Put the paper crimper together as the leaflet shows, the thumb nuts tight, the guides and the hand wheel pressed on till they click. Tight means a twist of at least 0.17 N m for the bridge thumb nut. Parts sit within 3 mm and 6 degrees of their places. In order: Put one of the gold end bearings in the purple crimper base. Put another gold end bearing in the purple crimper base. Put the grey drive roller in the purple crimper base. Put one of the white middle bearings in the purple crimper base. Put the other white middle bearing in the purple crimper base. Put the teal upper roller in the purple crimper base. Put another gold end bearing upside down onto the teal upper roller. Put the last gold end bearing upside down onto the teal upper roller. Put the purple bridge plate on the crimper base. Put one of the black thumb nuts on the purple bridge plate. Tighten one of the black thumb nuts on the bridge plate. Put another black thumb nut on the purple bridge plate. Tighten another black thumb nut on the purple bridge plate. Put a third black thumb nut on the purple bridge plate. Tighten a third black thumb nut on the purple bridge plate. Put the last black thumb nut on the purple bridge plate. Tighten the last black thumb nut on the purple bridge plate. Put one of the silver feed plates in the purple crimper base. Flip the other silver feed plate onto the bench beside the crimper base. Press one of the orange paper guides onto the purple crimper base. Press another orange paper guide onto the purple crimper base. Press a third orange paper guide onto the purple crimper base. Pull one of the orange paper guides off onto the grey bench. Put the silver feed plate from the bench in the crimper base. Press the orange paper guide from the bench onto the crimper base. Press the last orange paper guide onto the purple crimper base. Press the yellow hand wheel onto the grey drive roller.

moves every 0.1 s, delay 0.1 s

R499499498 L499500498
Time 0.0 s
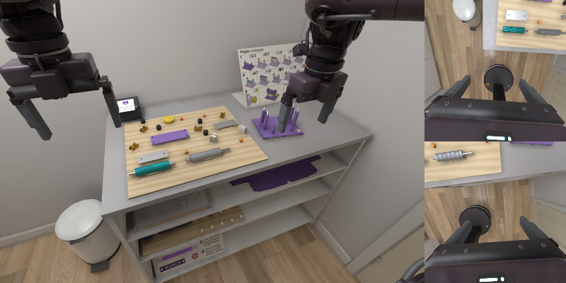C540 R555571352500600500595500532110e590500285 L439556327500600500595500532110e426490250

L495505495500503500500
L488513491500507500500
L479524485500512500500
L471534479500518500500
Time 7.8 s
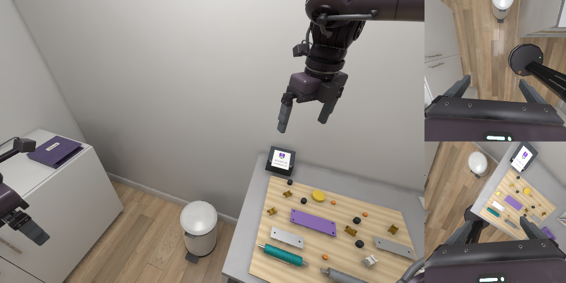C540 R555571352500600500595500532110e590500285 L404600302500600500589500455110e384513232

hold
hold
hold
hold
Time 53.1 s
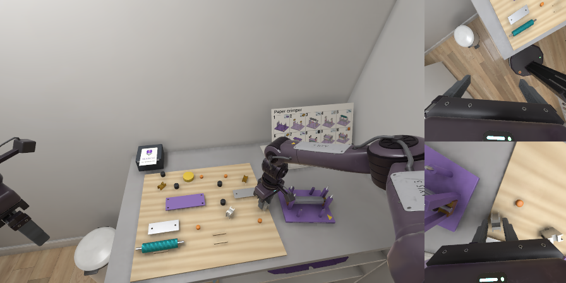C540 R553678365500600499418499443033e589567315 L404600302500600500589499455110e385513231

hold
hold
hold
hold
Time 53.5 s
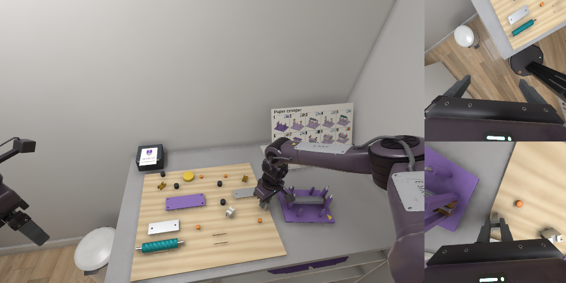C540 R553678365500600500418500443019e589567315 L403600302500600500589499455110e385513231

R500499499
hold
R500499499500500500504
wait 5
R500487499
R501472499e504486501
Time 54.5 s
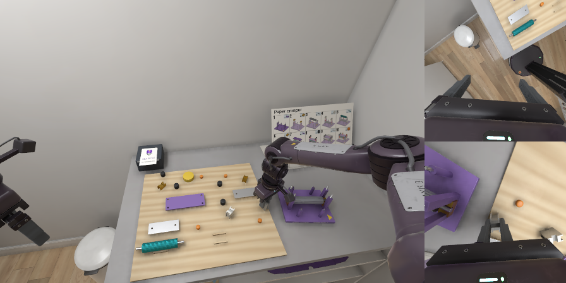C540 R553678365500600500418500443019e589567315 L403600302500600500589499455110e385513231

R504458499500502500500
R509450499499505500500
R516448500499511500500
R523451500500518500500
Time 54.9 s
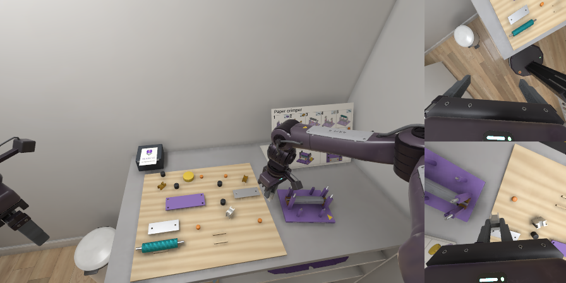C540 R555659366500600500414500448019e595559312 L404600302500600500589499455110e385513231

R531461501500523500500
R536473502499527500500
R536488503500528500500
R532502502500526499500
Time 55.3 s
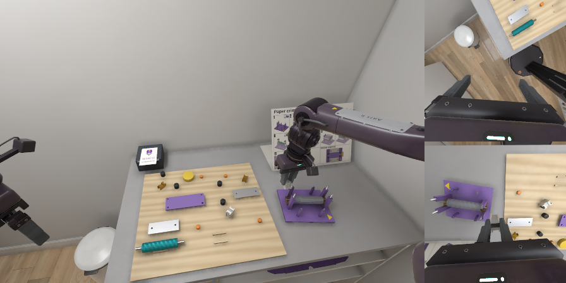C540 R569644367499600500402499483019e603554306 L403600302500600500589499455110e385513231

R521513500500516499500
R510519499
R503513499
hold
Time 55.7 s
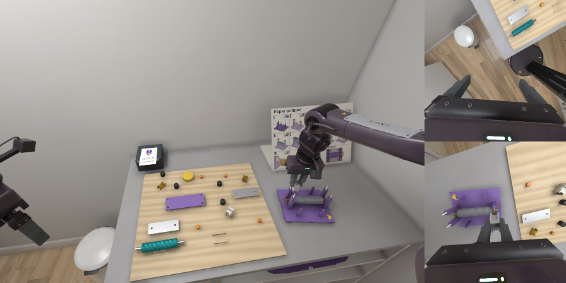C540 R577650367500600499400500502019e605556303 L403600302500600500589499455110e384513231

hold
hold
hold
hold
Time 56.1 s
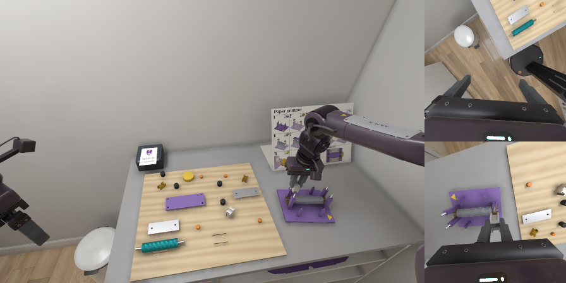C540 R577650367500600500400500502019e605557303 L403600302500600500589499455110e385513231

hold
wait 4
R500504498500501500500
R500509499
R500510499
